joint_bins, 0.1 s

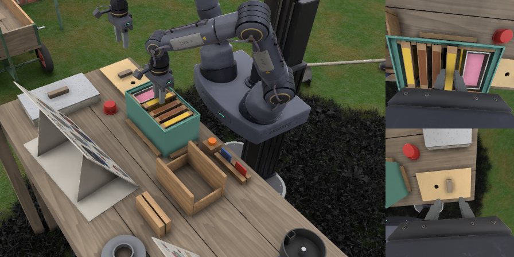R joints -15 11 -29 100 -15 67 -14, 408 -338 183, 0 0 -100, 11 -99 0, 45. L joints -28 35 9 95 -24 64 55, 419 -4 143, 0 0 -100, 11 -99 0, 21. Torso joints 501. Base. Camera 903 936 1049, -40 -59 -71, -85 52 4

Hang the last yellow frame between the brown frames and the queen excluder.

128 128 128 128 128 128 128 103 128 129 128 128 128 127 128 35 128 128 128 128
